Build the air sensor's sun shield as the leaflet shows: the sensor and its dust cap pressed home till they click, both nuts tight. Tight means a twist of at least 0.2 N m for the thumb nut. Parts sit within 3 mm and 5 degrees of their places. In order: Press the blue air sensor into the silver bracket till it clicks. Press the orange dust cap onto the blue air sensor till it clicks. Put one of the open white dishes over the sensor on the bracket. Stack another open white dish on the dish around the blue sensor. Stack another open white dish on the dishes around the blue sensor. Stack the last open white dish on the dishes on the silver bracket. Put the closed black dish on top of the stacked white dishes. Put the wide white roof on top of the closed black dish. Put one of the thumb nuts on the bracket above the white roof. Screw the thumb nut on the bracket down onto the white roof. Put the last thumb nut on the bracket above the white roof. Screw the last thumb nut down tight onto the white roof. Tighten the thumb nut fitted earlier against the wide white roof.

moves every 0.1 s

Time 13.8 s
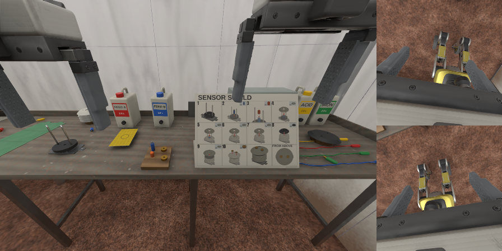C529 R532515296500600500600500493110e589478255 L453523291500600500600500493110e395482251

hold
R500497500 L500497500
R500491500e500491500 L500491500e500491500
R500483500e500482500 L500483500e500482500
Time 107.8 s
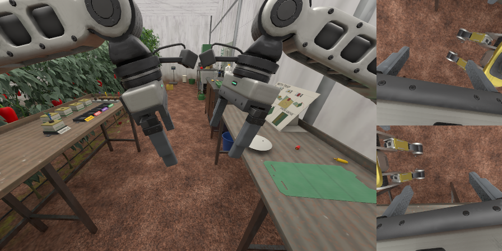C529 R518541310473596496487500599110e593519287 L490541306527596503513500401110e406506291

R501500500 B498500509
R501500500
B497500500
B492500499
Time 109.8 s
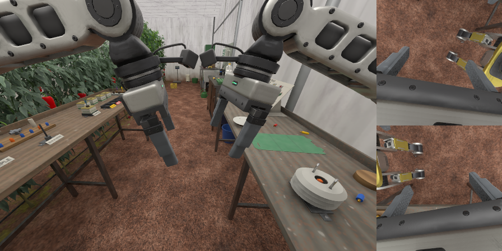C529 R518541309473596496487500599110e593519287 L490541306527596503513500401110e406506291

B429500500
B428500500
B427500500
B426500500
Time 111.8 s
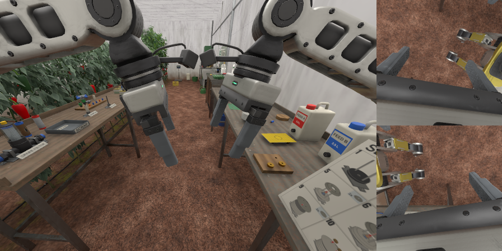C529 R518541309473596497487500599110e593519287 L490541306527596503513500401110e406506291

B451500500
B455500500
B459500500
B462500500
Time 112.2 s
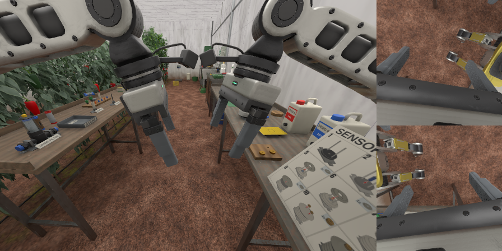C529 R518541309473596497487500599110e593519287 L490541306527596504513500401110e406506291

B466500500
B471500500
B476500500
B480500500
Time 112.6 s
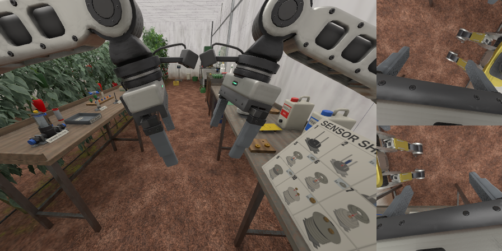C529 R518541309473596497487500599110e593519287 L490541306527596504513500401110e406506291

B485500500
B490500500
B494500500
B498500498
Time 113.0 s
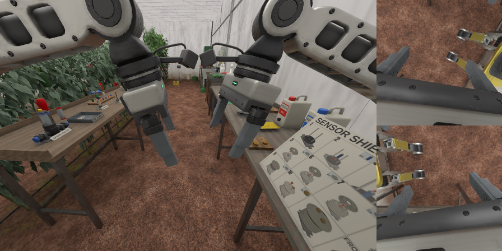C529 R518541309473596497487500599110e593519287 L490541306527596504513500401110e406506291

B500500493
B499500486
B498500478
B497500470
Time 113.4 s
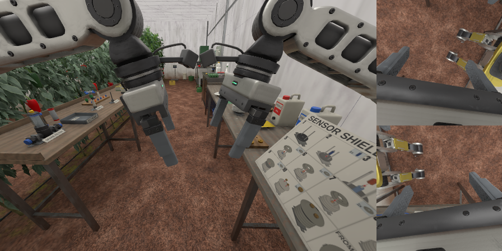C529 R518541309473596496487500599110e593519287 L490541306527596503513500401110e406506291

R501500500 L501500500 B497501462
R501500500 B496501455
B496500448
B495500442
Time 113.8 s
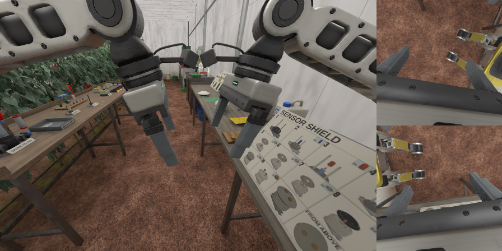C529 R518541309473596496487500599110e593519287 L490541306527596503513500401110e407506291

R501500500 L501500500 B495500436
R501500500500501500500 B495500431
B494500427
L501500500 B494501423
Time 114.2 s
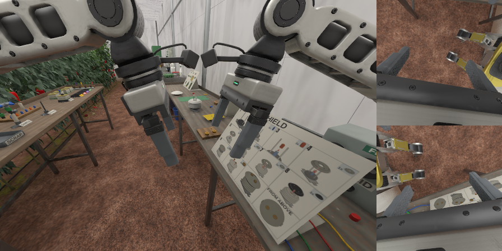C529 R518541309473596497488500599110e594519287 L490541306527596503513500401110e406506291

B493501420
B493501418
B493500417
B494500416
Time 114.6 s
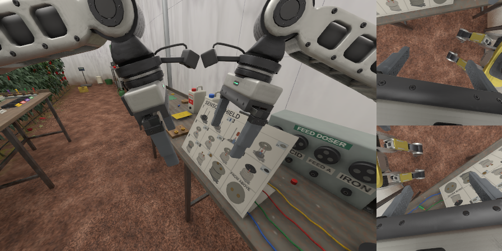C529 R518541309473596497488500599110e594519287 L490541306527596503513500401110e407506291

B494500416
B494501417
B493501419
B493501421
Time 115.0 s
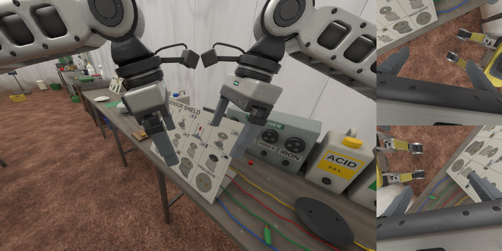C529 R518541309473596497488500599110e594519287 L490541306527596503513500401110e407506291

B494500424
B495500428
B495500433
B495500439
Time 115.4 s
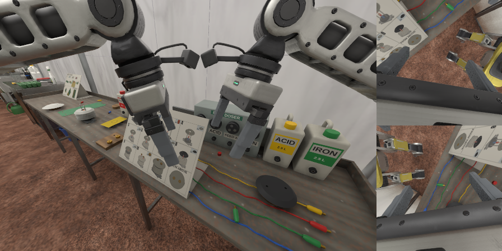C529 R518541309473596497488500599110e593519287 L490541306527596503513500401110e406506291

B495500445
R499500500 B496501451
L499500500 B497501457
B498500465
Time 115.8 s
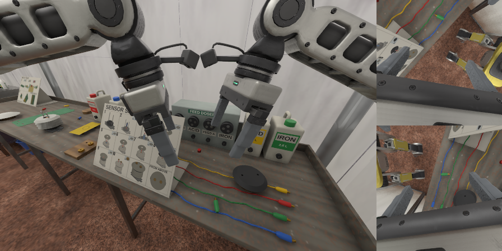C529 R518541309473596497488500599110e593519287 L490541306527596503513500401110e406506291

B498500473
R500500500 B498500481
B499500488
R499500500500499500500 L499500500
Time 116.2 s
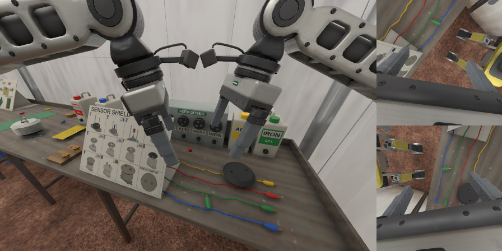C529 R518541309473596497488500599110e593519287 L490541306527596503513500401110e406506291

hold
hold
hold
hold
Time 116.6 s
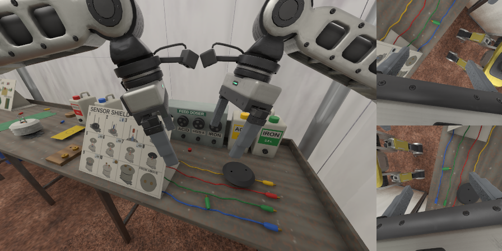C529 R518541309473596496487500599110e593519287 L490541306527596503513500401110e406506291

R508510506 L508510506
R517521513 L517521513
R526531519 L526532519
R530537522 L530537522
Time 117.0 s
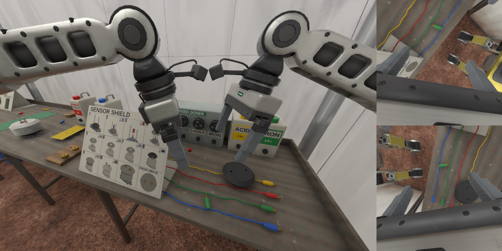C529 R524549314473596496487500599110e598525285 L496549310527596503513500401110e412509296

R532540523 L531539523e528513518
R533540524 L532539523e530514517
R533539524 L532540524e532517516
R532540524 L532540524e532519514
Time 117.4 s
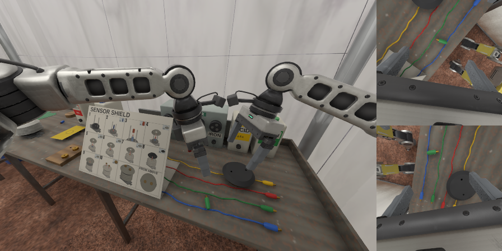C529 R538566324473596496487500599110e605535281 L510566320526596503513500401110e425515303

R532540524 L532540524
R532539523 L532540524
R532539523500499500500 L532540524501499500500
R532539524e501511498 L532539524
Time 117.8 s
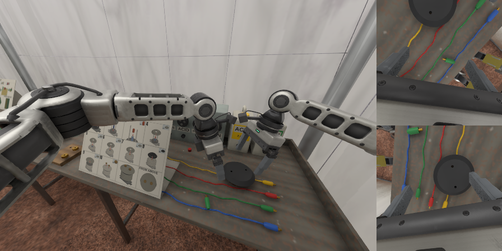C529 R552583334472596496486500599110e607542278 L524584330526596503513500401110e440525308

R532539523 L531538524
R529536522 L529536522
R523529517 L523529518
R516520512 L516521513
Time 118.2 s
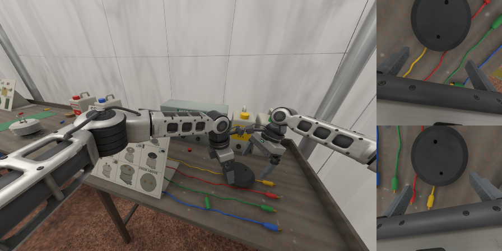C529 R564598343472596495486501599110e606547278 L536599339526596503514500401110e456536307

R508510506 L509510507
L503503502
hold
hold
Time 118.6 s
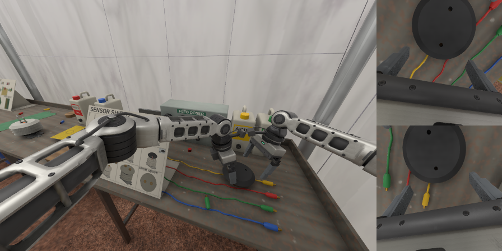C529 R567601345473596496486500599110e606548279 L538602341526596504514500401110e459538307

hold
hold
R501507500500500500471 L497506500500500500471e499501501
R502514500 L495513499e494503500
R502518500 L495517499e497507501
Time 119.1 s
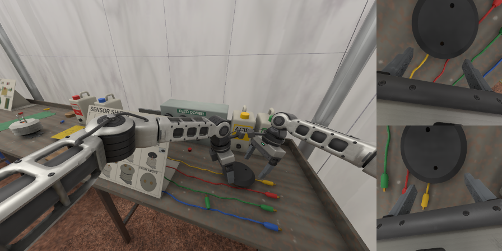C529 R567604345473596496486500599081e605549279 L537604340526596504514500401082e458539307

R501516500 L497517499e499507500
R500515500 L499516500
R498512500 L502512501
R495508499 L505507500
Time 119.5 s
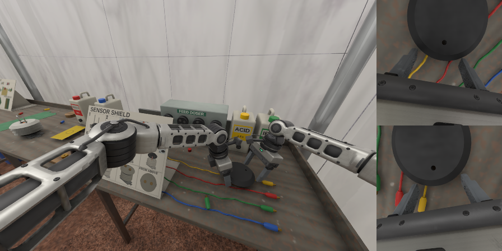C529 R567610345473596496486500599081e605552279 L537611340526596504514500401081e459542307

R493502499 L507502501
R494500499 L506500500
L503500500500499499500
hold
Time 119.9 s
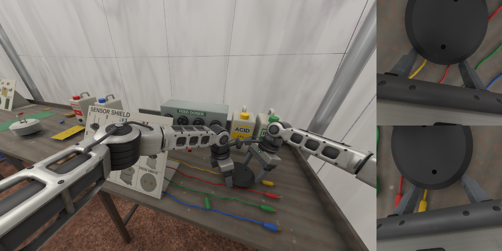C529 R566611345473596496486500599081e604552279 L538611341526596504514500401081e461543306

hold
hold
R497500499500500500492 L503499500500500499492
hold
L504499500
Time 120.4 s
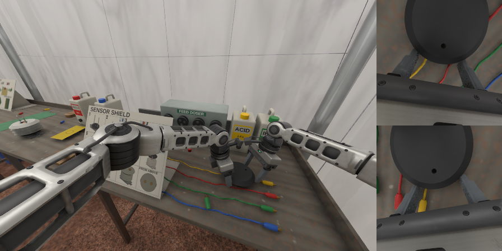C529 R566611344474597497487500599075e605552279 L538611341526596503514500401076e461543306

hold
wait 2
R494485499 L503485500
R492471497500500502500 L501470499500501499500
R483462487500505502500 L491461494500505499500
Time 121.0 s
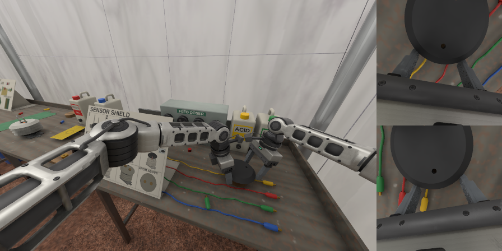C529 R566605344474596497487500599075e605550278 L537606340526597503513500401076e459540307

R472463477500510501500e513485490 L481462487500510499500e470476505
R463467470500513501500 L473466483500514499500e462476503
R459472465500514502500 L469471480500516498500
R457474464500515502500 L469473479499516498500
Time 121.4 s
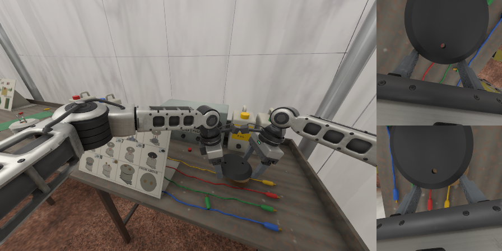C529 R554591333474597502506499600075e611544274 L525592334526597499495500400075e444531309

R457475465500515502500 L469474479499516499500
R457475465500515502500 L470474479499516499500
R456475465500515502500 L471474478499516499500
R456475466500515502500 L471475478499516498500
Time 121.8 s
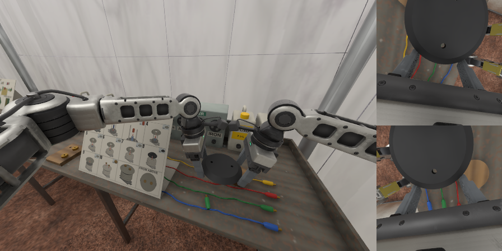C529 R538581318476597508529499596074e610540275 L510581326524597492472500404075e428527307

R456475467500515502500e484484517 L472475478499516498500e471490491
R457476468500514502500 L473476478499516499500e473490490
R459477470500513503500 L475477478499515499500e476492490
R466482477501511503500 L481482481499512499500e480495491
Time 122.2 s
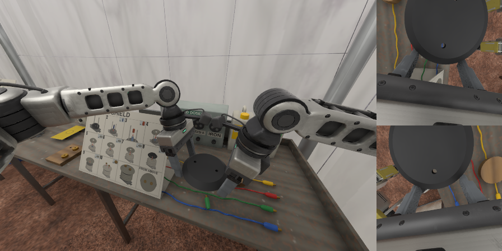C529 R522572304478597513550499587074e603534282 L496572319522597487451500413075e416523302

R474487484501508502500 L488487486499509498500
R485492493 L497493491499505499500
R492496499 L502498495499502499500
hold
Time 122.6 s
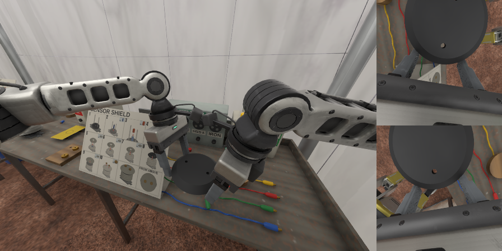C529 R516569300479597515557499582074e598530286 L492568316521597485444500417075e412522301

hold
hold
B500500502
B499500504
B499500506
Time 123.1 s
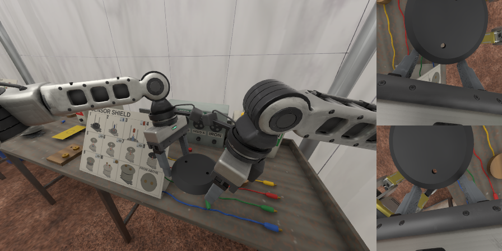C529 R516569300479597515557500582074e598530286 L492569316521597485445499417075e412522301

L505499496 B498500509
B498500511
B497500513
B497500515
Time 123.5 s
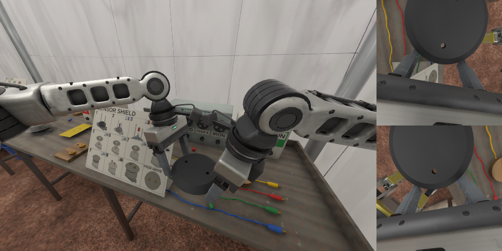C529 R516569300479597515557500583074e598530286 L492568316521597485445499417075e412522301

B497500516
B497500517
B497500517
B497500517
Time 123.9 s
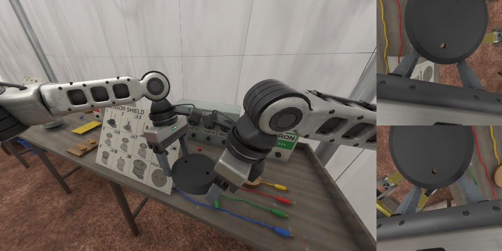C529 R516569300479597515556500583074e598530286 L492568316521597485445499417075e412522301

B497500516
B497500515
B497500513
B497500511
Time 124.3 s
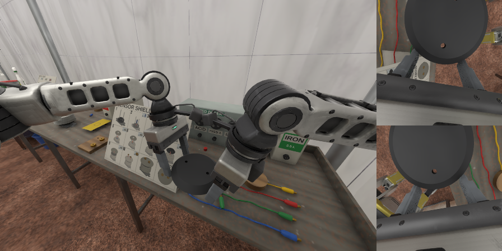C529 R516569300479597515557500583074e598530286 L492568316521597485445499417075e412522301

B498500509
B499500507
B500500504
hold
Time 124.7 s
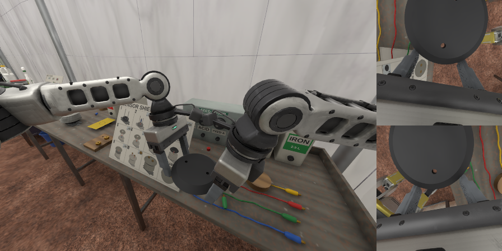C529 R516569300479597515557500583074e598530286 L492568316521597485445499417075e412522301

B500500501
B499500502
B499500503
B499500504
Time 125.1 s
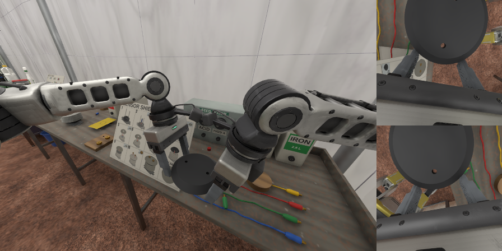C529 R516569300479597515556500583074e598530286 L492568316521597485445499417075e412522301

B499500505
B499500506
B499500506
B498500507
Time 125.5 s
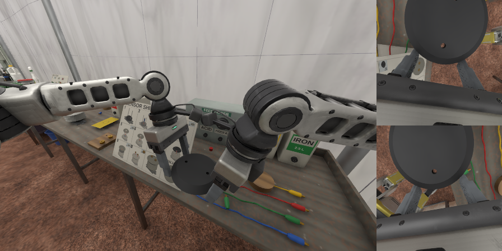C529 R516569300479597515557500583074e598530286 L492568316521597485445499417075e412522301

B498500509
B498500510
B498500511
B498500512
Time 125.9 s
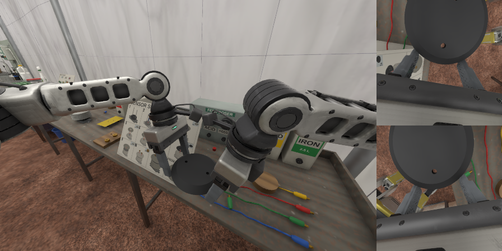C529 R516569300479597515557500583074e598530286 L492568316521597485445499417075e412522301

B498500512
B497500513
B497500514
B497500515
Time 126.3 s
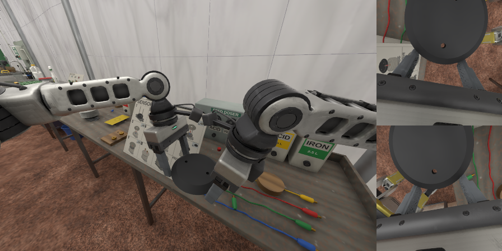C529 R516569300479597515556500583074e598530286 L492568316521597485445499417075e412522301

B497500515
B497500515
B497500516
B497500517
